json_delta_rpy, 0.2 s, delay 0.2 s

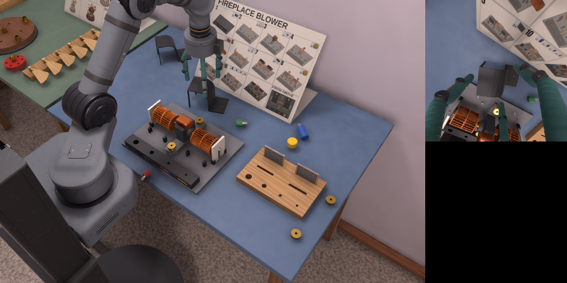R 589 71 90, -1 0 -100, 96 -27 -1, 106. Base. Camera -144 -595 940, 49 43 -76, 63 -78 -3

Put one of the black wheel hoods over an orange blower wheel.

{"arm": {"position": {"x": -0.9, "y": 0.2, "z": -8.4}, "grip": 0.60}}
